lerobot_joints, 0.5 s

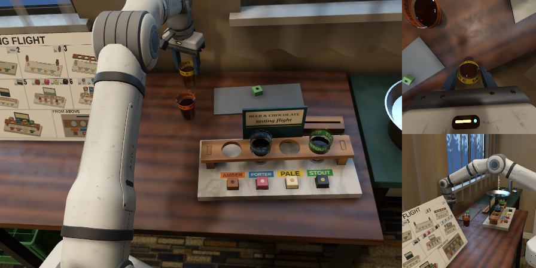R joints -20 59 58 0 64 20, 725 245 73, -1 0 -100, 0 100 0, 53. Torso joints 464. Base. Camera 31 -256 789, 52 37 -77, 47 -88 -10
{"j1.pos": -20.2, "j2.pos": 58.8, "j3.pos": 57.8, "j4.pos": 0.1, "j5.pos": 63.7, "j6.pos": 20.4, "grip.pos": 48, "t1.pos": 463.6, "forward.pos": 0.0, "left.pos": 0.0, "turn_left.pos": 0.0}

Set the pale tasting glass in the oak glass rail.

{"j1.pos": -18.1, "j2.pos": 51.1, "j3.pos": 65.3, "j4.pos": 0.1, "j5.pos": 63.8, "j6.pos": 19.3, "grip.pos": 40, "t1.pos": 463.6, "forward.pos": 0.2, "left.pos": 0.0, "turn_left.pos": 0.0}
